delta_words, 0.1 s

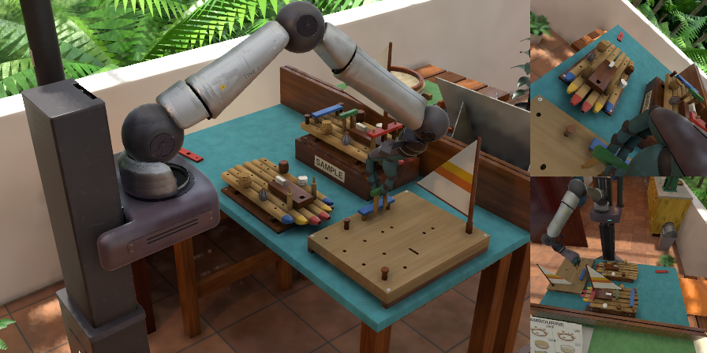R 252 823 1342, 0 100 0, -59 0 81, 8, tips 15 35 124, 24 58 125, 7 58 125, -10 41 57, -21 41 52. Base. Camera 986, -1 50 86, 100 3 0

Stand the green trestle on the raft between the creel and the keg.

R left 70 up 15 away 29 tipaway 0 close 8t501515495i499493497m499493496r499501499l500501498
